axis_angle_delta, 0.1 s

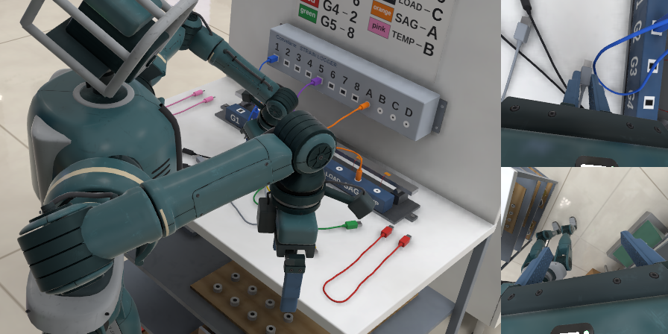R 312 -366 412, 0 0 -100, 0 -100 0, 110. L 340 503 48, -26 41 -87, 83 56 2, 15. Base. Camera 171 -1109 1090, 9 82 -56, 100 -5 8

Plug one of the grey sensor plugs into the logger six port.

right position: 0.0 0.0 0.0
left position: 0.8 0.5 4.3; rotation: 0.16 0.06 -0.99 6.6; gripper: 0.0
